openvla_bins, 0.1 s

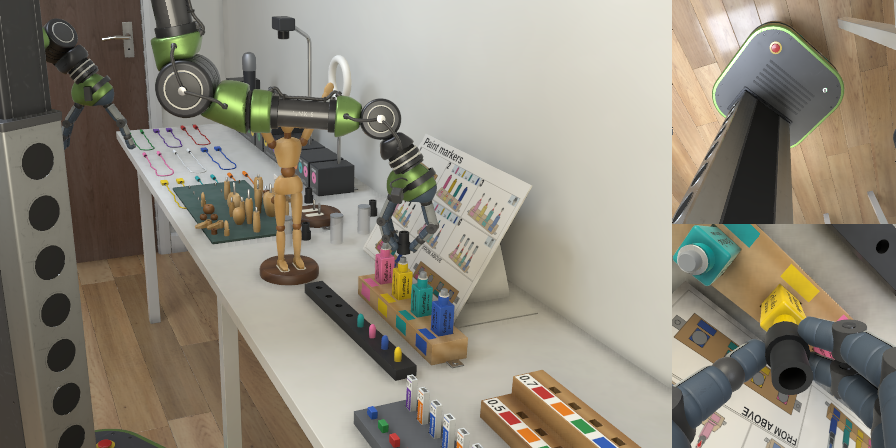R 128 35 1509, -7 93 36, -94 -19 29, 16, tips 0 -17 144, 12 17 146, -12 16 147. L -536 -183 1826, -1 94 34, 100 1 1, 126, tips 0 75 145, 12 -74 147, -12 -74 147. Base. Camera 697, 1 -94 -34

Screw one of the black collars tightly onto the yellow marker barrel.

128 128 129 128 128 128 3 128 128 128 128 128 128 128 128 128 128 128 128 128 128 128 255 128 128 128 128 128 128 128 128 128 128 128 128
